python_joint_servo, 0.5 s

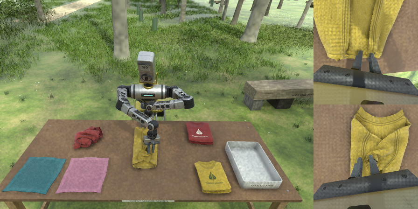R joints 102 -4 -112 55 -77 77 40, 554 28 779, 16 -6 -98, 28 -96 10, 20. L joints 105 18 -103 126 -88 59 107, 275 -36 775, 0 -28 -96, -1 -96 28, 20. Torso joints 224. Base. Camera 1523 35 1803, -84 2 -54, 1 100 2
right.servo_j([1.779, -0.077, -1.949, 0.956, -1.342, 1.338, 0.701])
right.gripper.move(0.020)
left.servo_j([1.840, 0.314, -1.806, 2.202, -1.537, 1.029, 1.867])
left.gripper.move(0.020)
torso.move(0.224)
base.move(0.000, 0.000, 0.000)

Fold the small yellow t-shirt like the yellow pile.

right.servo_j([1.874, 0.057, -1.818, 1.100, -1.259, 1.372, 0.580])
right.gripper.move(0.027)
left.servo_j([1.927, 0.461, -1.683, 2.247, -1.334, 1.182, 1.448])
left.gripper.move(0.028)
